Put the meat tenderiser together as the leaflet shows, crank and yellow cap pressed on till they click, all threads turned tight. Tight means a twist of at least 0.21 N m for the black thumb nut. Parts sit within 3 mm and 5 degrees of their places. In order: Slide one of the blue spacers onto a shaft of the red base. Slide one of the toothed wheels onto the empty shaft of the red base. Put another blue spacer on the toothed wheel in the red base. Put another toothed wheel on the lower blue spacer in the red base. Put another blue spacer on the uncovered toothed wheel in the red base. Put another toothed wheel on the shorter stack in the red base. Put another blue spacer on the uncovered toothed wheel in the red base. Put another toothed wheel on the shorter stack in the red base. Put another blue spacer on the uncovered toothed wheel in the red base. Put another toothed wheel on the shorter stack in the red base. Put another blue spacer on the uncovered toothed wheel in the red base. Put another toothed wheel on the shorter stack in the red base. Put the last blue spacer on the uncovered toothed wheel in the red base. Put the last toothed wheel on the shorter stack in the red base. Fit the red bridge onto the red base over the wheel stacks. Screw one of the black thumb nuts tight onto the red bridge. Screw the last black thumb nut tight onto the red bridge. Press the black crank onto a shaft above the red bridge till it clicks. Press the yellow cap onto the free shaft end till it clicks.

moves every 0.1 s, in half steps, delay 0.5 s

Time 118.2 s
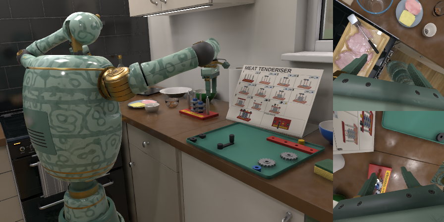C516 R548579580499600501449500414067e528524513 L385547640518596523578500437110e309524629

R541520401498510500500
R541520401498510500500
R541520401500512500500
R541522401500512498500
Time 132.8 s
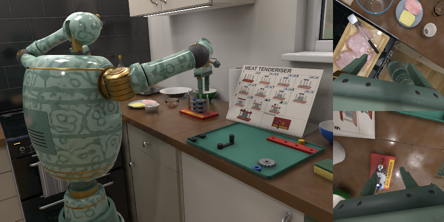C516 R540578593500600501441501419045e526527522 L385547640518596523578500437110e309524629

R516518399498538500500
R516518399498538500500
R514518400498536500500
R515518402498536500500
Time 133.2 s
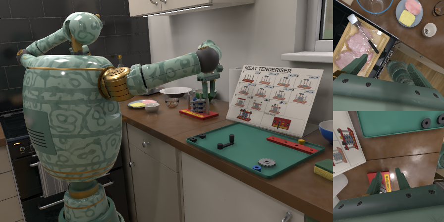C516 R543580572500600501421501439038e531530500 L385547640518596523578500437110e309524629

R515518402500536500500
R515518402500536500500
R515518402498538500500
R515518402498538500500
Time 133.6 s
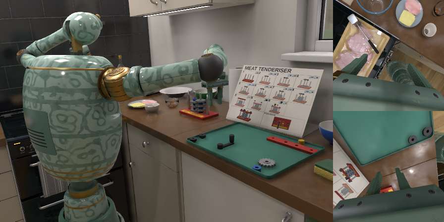C516 R547584550499600501407500463038e530534480 L385547640518596523578500437110e309524629

R515516402498536500500
R515516402498536500500
R515518402498536500500
R515518402498536500500
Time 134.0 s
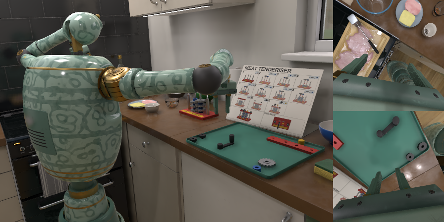C516 R550588529500600502401500489038e524541462 L385547640518596523578500437110e309524629

R515518402498536500500
R517518401498536500500e455524463
R515518402500536500500
R515516404500536500500
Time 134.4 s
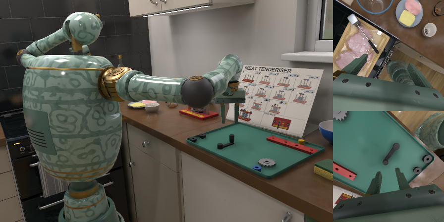C516 R553592508499600501401499517038e515547447 L385547640518596523578500437110e309524629

R515516402498538498500
R515518404498536498500
R515520404498536500500e474512485
R514526416498532500500e479518490
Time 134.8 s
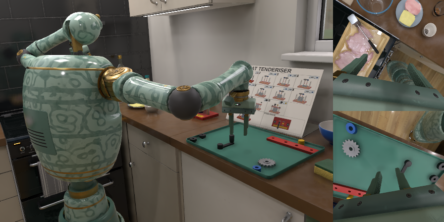C516 R557597487499600501410499543038e505552438 L385546640518596523578500437110e309524629

R509538441498526500500e487518495
R504536465498518500500e490514497
R502518486e494508499
hold
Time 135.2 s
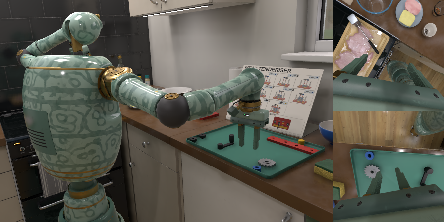C516 R560601466500600501425499566038e497554432 L385547640518596523578500437110e309524629

hold
hold
hold
R498510500
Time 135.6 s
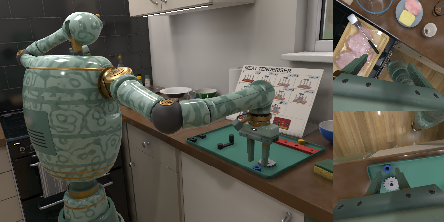C516 R562608452499600501439499579038e494558431 L385546639518596523578500437110e309524629

R496520500
R498520498
R500514498500500498500
hold
hold
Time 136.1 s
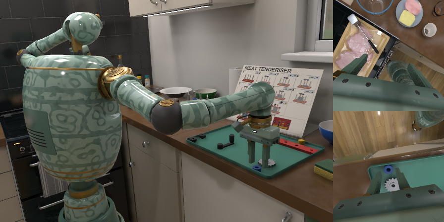C516 R562608452499600500440499580038e494558431 L385546639518596523578500437110e309524629

hold
R500500500500500500484
hold
hold
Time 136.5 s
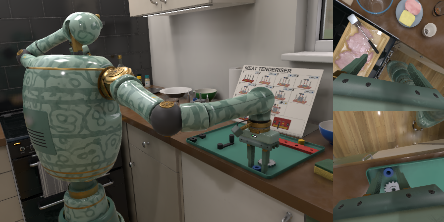C516 R562612451500600500439500580038e493559431 L385546639518596523578500437110e309524629

R498498500500500500495
hold
hold
R500482502
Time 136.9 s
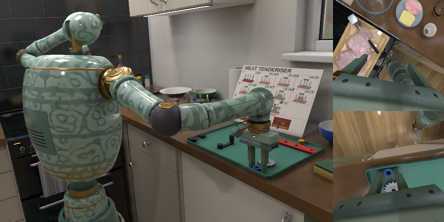C516 R562612452500600500440500580025e493559430 L385546640518596523578500437110e309524629

R499452508
R494440531500492500500e510484503
R490450566500476500500
R486464590500466502500
R484476601500462502500
R484480603502462502500
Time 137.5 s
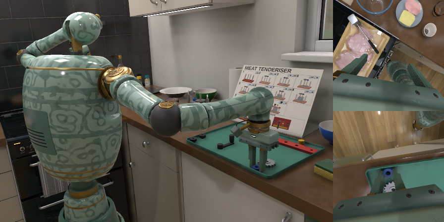C516 R562611452500600500440500580025e493559430 L385546639518596523578501437110e309524629

R484482603502462500500e537490526
R484482603502462500500e542494533
R484482603502462500500
R484480603502460502500
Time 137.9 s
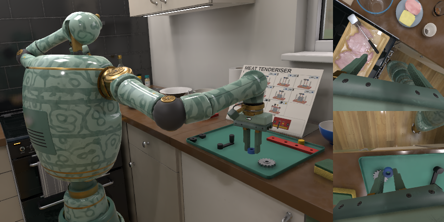C516 R560600464500600500428500570025e496555432 L385546639518596523578501437110e309524629

R482482601500460502500
R484482601502462500500
R484482603502462500500
R484480603502462500500
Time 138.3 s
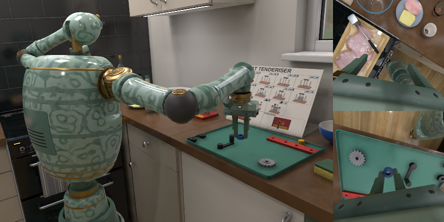C516 R556596486500600500412500547025e504552437 L385547640518596523578501437110e310524629

R484480603502462500500
R484482603502462500500
R484482601500462500500
R484480601502462500500e532466583
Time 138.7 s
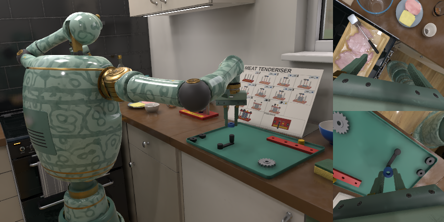C516 R553592508500600500402500519025e515547447 L385546640518596523578501437110e310524629

R484480601502462500500e526468586
R484480603502462500500e523470590
R484482603502462500500
R486480602502462500500
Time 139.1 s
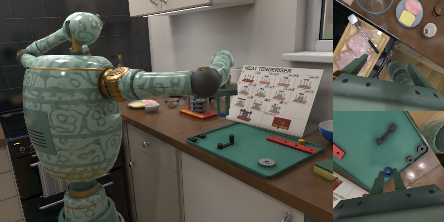C516 R549588530500600500400500491025e524541463 L385547640518596523578501437110e310524629

R483482599500462500500
R484480601502462500500
R484480601502462500500
R484482601502462500500
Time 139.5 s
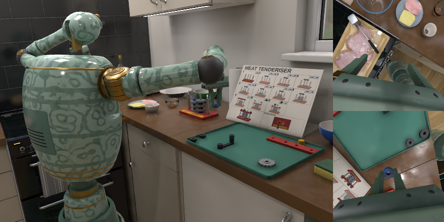C516 R546584552500600500407500463025e530534482 L385547639518596523578501437110e309524629

R486484600502462500500
R486486600502462500500
R484488603500462498500
R486496590500466498500
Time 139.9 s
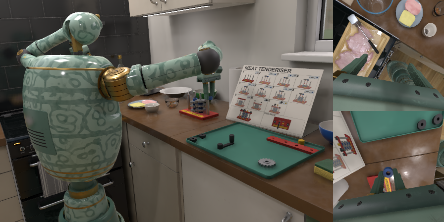C516 R542580574499600500422500438025e531529503 L385546640518596523578501437110e310524629

R490510568502472500500
R495514541502482500500
R500508514
hold
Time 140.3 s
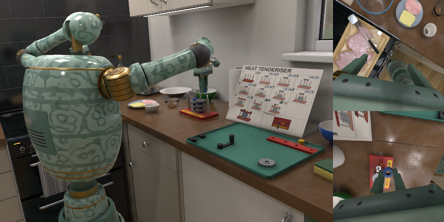C516 R539577596499600500443500418025e525526525 L385546640518596523578501437110e310524629

R502500498
hold
hold
hold
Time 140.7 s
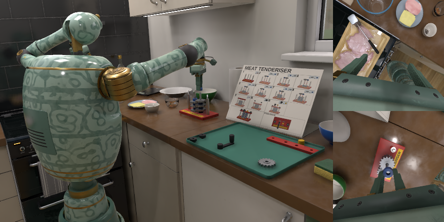C516 R536578611499600500461500408025e515528542 L385547640518596523578501437110e310524629

R500502498
R500508498
R500516498
R498522498
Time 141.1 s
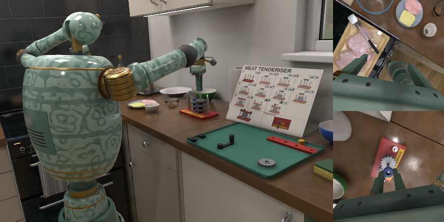C516 R536578612499600501461500408025e515528543 L385547640518596523578500437110e310524629

R498534498
R500542500
R500538500
R500528500
R498516498
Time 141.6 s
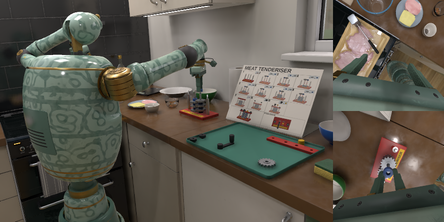C516 R536580612499600500461500408025e516529542 L385547640518596523578500437110e309524629

hold
hold
R500498500500500500510
hold
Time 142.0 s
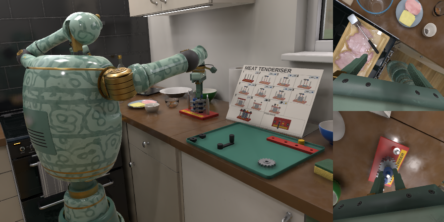C516 R536588612499600500461500408025e517533542 L385547640518596523578500437110e309524629

R500492498
R502464496
R502438486
R509442455500502500500
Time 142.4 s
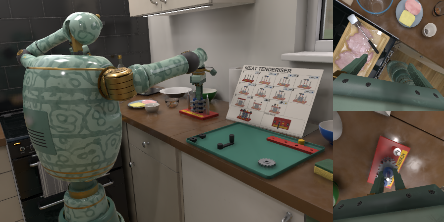C516 R536590612499600500461500408025e517534542 L385547640518596523578500437110e309524629

R519460419500506500500
R526480398500510500500
R526494392500510502532
R525504390498508502500
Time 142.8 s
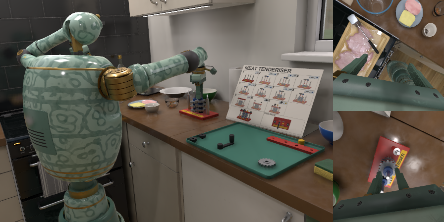C516 R536587611499600500461500408035e517533542 L385547640518596523578500437110e309524629

R526508392498508500500
R524512393498510500500
R524518393498510500500
R526522392500510500500
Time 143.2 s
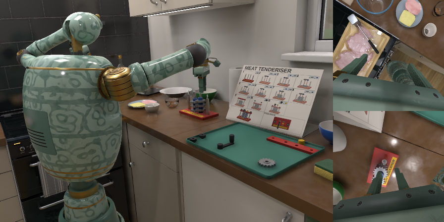C516 R540578597500600501457501410035e524526526 L385547640518596523578500437110e309524629

R526522392500508500500
R526520392498508500500
R524520393498510500500
R524522394498510500500
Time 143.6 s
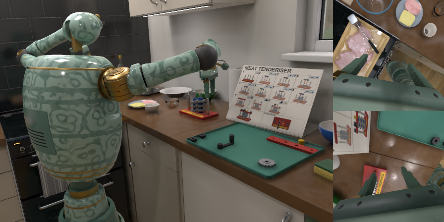C516 R545580574500600501451501413067e530528503 L385547640518596523578500437110e309524629

R524522394498508500500
R526520394498508500500
R526520394498510500500
R524520394498510500500
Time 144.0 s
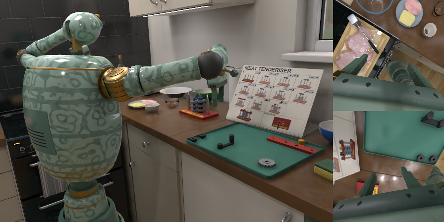C516 R551584551500600501446501416067e530532482 L385547640518596523578500437110e309524629

R524520394498508500500
R526520394498508500500
R526522394498510500500
R524520394498510500500
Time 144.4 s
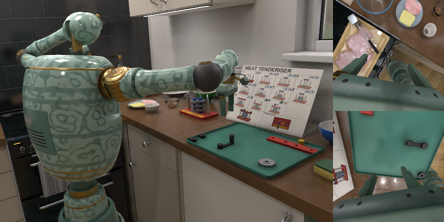C516 R556589529500600501440501420067e525539464 L385547640518596523578500437110e309524629

R524520393500510500500
R526520394500508500500e466522468
R526520394498508498500e473520475
R526520396498510498500e475514479
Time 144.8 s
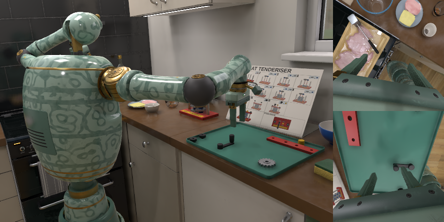C516 R561594506500600501435500424067e517546450 L385547640518596523578500437110e309524629

R525524400498510500500e480508484
R519534421498506500500e487512491
R512542448498504498500e489512493
R507528475498504498500
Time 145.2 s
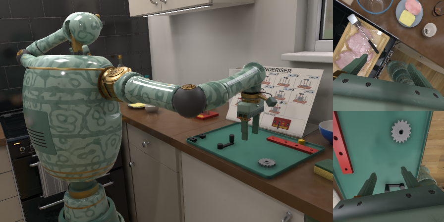C516 R566598483499600501430500429067e509552441 L385547639518596523578500437110e309524629

hold
R500500500
hold
R500502500
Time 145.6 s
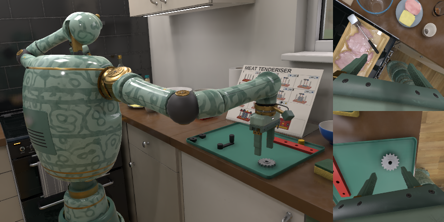C516 R571604463499600501426500433067e504554438 L385546639518596523578500437110e309524629

R500510502
R500520502
R500520502
R498514500
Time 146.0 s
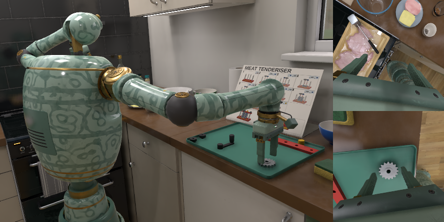C516 R572608460500600500424500434067e504555437 L385546640518596523578500437110e310524629

hold
hold
R500500500500500500484
R500500500
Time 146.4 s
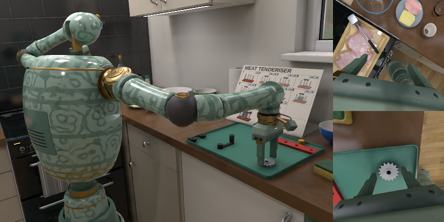C516 R572611460500600500425500434067e504555437 L385546640518596523578500437110e310524629

hold
hold
hold
hold
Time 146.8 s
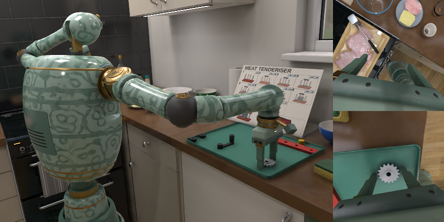C516 R572612460500600500424500434067e504556437 L385546640518596523578500437110e310524629

R500494500502500500496
R499466506
R494440519
R486440552498496500500e509492507
R478454585498492500500
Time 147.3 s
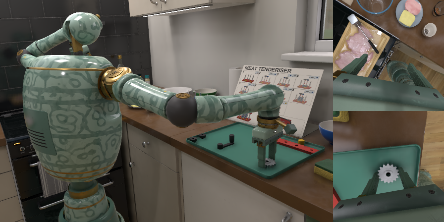C516 R572612461500600500424500434053e504556438 L385546640518596523578500437110e310524629

R474466604500492500500
R472476608502492502500
R471478610502490502500
R471478610502490500500
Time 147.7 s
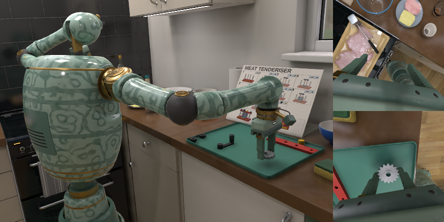C516 R571604463500600501425501434053e504554437 L385546639518596523578501437110e310524629

R471478610502490500500
R471478610502492502500
R471478612500492502500
R471478612500490500500
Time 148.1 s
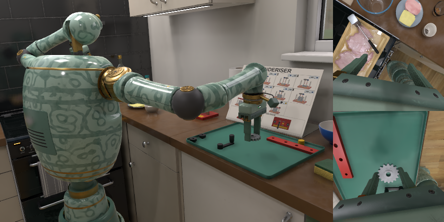C516 R566597485500600500429500430053e508552441 L385547640518596523578501437110e310524629

R471478612502490500500e540464568
R471478610502492500500e535460572 Le498498498
R471478610502492500500e531460579
R473478610502490500500
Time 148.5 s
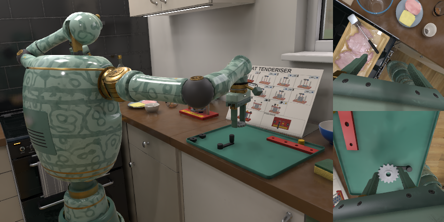C516 R560593509500600500434500425053e516546449 L385546639518596523578501437110e310524629

R473478610502490502500
R473478610502492502500
R471478610502492500500
R471478610502490500500
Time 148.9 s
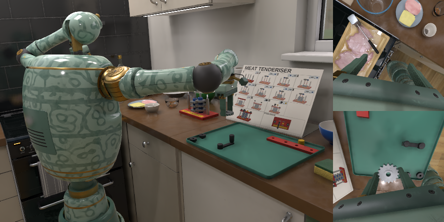C516 R553588533500600500439500421053e525539464 L385546639518596523578501437110e309524629

R473478610502490500500
R473478610502492500500
R473480612502492500500
R473484612502490500500
